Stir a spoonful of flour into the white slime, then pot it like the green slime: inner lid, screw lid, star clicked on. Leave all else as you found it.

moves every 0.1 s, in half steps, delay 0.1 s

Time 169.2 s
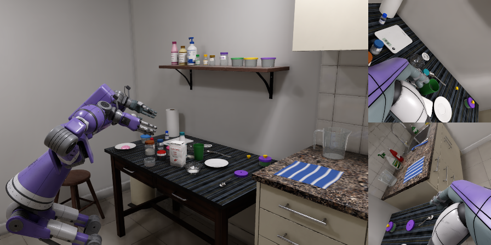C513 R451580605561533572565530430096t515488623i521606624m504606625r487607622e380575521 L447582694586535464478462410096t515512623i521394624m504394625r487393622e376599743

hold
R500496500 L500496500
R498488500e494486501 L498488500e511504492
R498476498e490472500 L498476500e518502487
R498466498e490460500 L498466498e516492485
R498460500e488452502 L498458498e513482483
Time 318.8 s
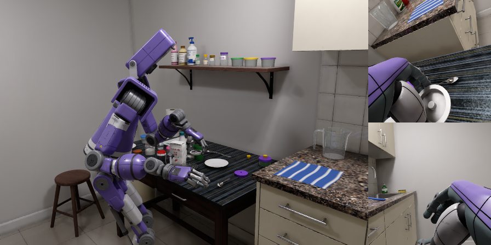C513 R515623522582557497534447422035t515522624i524572625m506572625r490540566e398615570 L511630640501600500403501526060t515492624i523415625m506417625r490459559e450624696

B493501510
B482503525
B469504542
B458505556
B453506563
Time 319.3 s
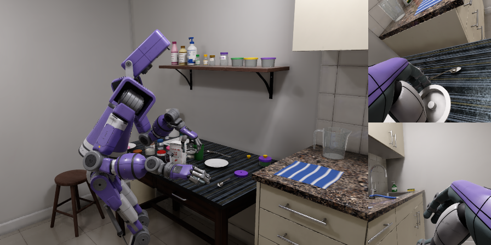C513 R516623532582558504541447426035t515522624i524572625m506572625r490540566e395615568 L501630649500600500401500517060t515492624i523415625m506417625r490459559e438624698

B451506566
B452505566
B457505560
B464504549
B474503536
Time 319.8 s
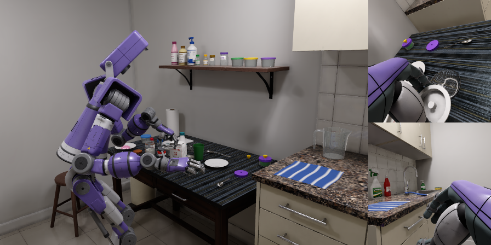C513 R511623555578557524558447438035t515522624i524572625m506572625r490540566e386615562 L469630665501600500400501493060t515492624i523415625m506417625r490459559e396624699

B486502520
L504502501500500502500 B497501508
B501500509
B501500519
B500501531
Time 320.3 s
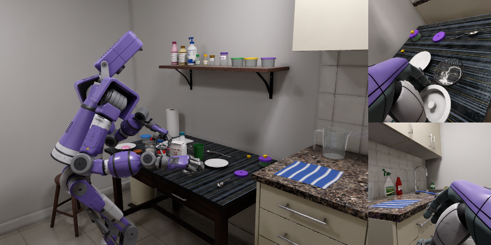C513 R511623563576558529562447442035t515522624i524572625m506572625r490540566e384615560 L462630670500600500401500486060t515492624i523415625m506417625r490459559e383624697

L498498498 B498501542
B498501552
B498502559
B498502565
B497502571
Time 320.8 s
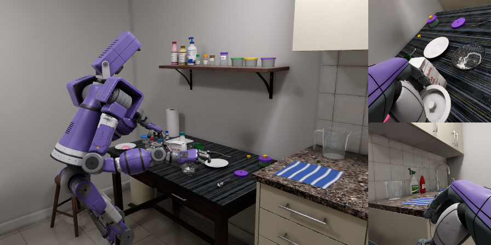C513 R520623588570558543572447454035t515522624i524572625m506572625r490540566e395615562 L451630684500600500405500468060t515492624i523415625m506417625r490459559e371624696

B498502575
B498502577
B498502578
B498502578
B498502575
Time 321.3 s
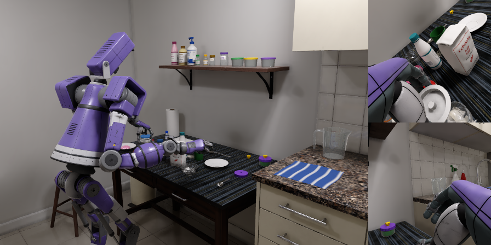C513 R524623630555558561582447477035t515522624i524572625m506572625r490540566e411615569 L431630702500600500418500442060t515492624i523415625m506417625r490459559e350624691

B497502572
B498502567
B498501561
B499501552
B499501543
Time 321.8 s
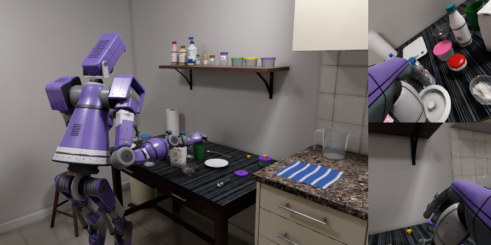C513 R517623666537558573585447498035t515522624i524572625m506572625r490540566e424615579 L409630713500600500436500423060t515492624i523415625m506417625r490459559e333624681

B499501532
B499501522
B500500510
hold
hold
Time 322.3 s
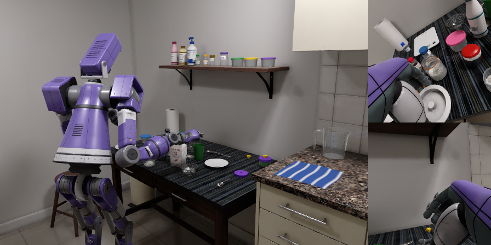C513 R513623678531558576585447506035t515522624i524572625m506572625r490540566e428615584 L400630715500600500443500418060t515492624i523415625m506417625r490459559e327624676

hold
hold
L513512494e499498506
L528524485500498500500e500496510
L543538476e512502498
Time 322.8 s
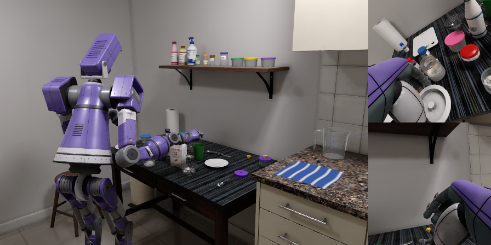C513 R513623678531558576585447506035t515522624i524572625m506572625r490540566e429615584 L403632714500600500443500418060t515492624i523415625m506417625r490459559e327624677

L552546471500498500500e527508481
L559552465500496500500e534510472
L561556465
L557552468500498498500
L552546471500498498500
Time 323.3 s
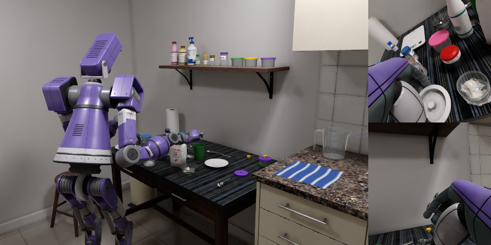C513 R513623678531558576585447506035t515522624i524572625m506572625r490540566e429615584 L418645706499600500445500416060t515492624i523415625m506417625r490459559e334625672

L539534477500498500500
L526522485500498500500
L513512492
L504504497
hold
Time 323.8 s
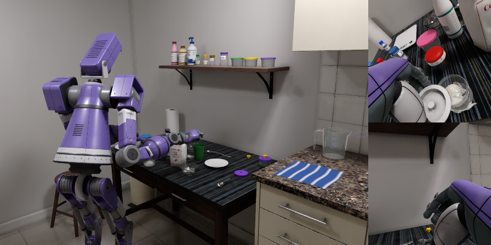C513 R513623678531558576585447506035t515522624i524572625m506572625r490540566e428615584 L425652701500600500446500416060t515492624i523415625m506417625r490459559e341626668

hold
L516504501508500499500
L537510504513500496500
L549514504517500495500e527496503
L547514504519500495500e525492514
L533516504514500498500e515494518
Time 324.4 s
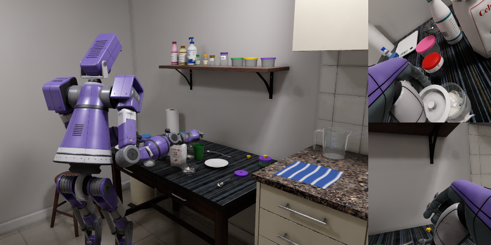C513 R513623678531558576585447506035t515522624i524572625m506572625r490540566e428615584 L432654702502600508447508416060t515492624i523415625m506417625r490459559e345625668

L516520501508500499500e505496515
L506520501e496496515
L500518500e494496513
L500516500e494496513
L498514500e494498513
